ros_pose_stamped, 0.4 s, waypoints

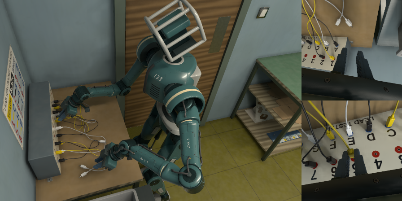R 595 -120 138, 66 -1 -75, 0 100 -1, 12. L 452 233 164, 63 -23 -74, 34 94 -1, 22. Base. Camera 482 843 1176, -28 -65 -70, -94 32 8
right_pose: {position: {x: 0.5954, y: -0.1198, z: 0.1377}, orientation: {x: -0.004, y: 0.936, z: -0.004, w: 0.352}}
right_gripper: {position: 0.0119}
left_pose: {position: {x: 0.4519, y: 0.2327, z: 0.1635}, orientation: {x: 0.161, y: 0.918, z: -0.065, w: 0.355}}
left_gripper: {position: 0.0219}
base: {forward: 0.0000, left: 0.0000, turn_left: 0.000}

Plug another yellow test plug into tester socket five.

right_pose: {position: {x: 0.6174, y: -0.1199, z: 0.1383}, orientation: {x: -0.004, y: 0.935, z: -0.004, w: 0.356}}
right_gripper: {position: 0.0000}
left_pose: {position: {x: 0.4517, y: 0.2328, z: 0.1638}, orientation: {x: 0.161, y: 0.918, z: -0.065, w: 0.355}}
base: {forward: -0.0002, left: 0.0000, turn_left: 0.000}
